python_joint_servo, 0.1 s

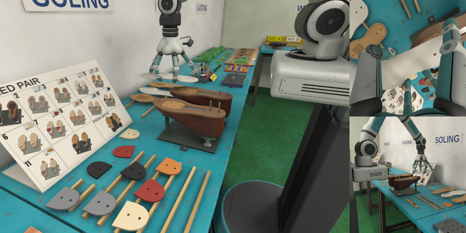R joints -11 21 114 0 44 -85, 530 88 988, 1 0 -100, -10 99 0, 79, tips 0 -48 147, 102 -33 138, 27 38 147, -28 39 147, -102 -33 138. Torso joints 719. Base. Camera 208 773 1209, 36 -80 -48, -91 -40 -1
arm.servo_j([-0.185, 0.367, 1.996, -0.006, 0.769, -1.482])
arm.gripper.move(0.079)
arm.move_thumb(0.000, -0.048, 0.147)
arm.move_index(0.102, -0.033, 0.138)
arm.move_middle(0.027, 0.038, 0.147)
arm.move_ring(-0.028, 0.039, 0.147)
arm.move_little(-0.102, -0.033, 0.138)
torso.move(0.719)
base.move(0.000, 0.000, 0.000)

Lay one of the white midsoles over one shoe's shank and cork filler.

arm.servo_j([-0.203, 0.250, 2.156, -0.005, 0.733, -1.465])
arm.gripper.move(0.064)
arm.move_thumb(0.000, -0.044, 0.146)
arm.move_middle(0.027, 0.035, 0.146)
arm.move_ring(-0.028, 0.036, 0.146)
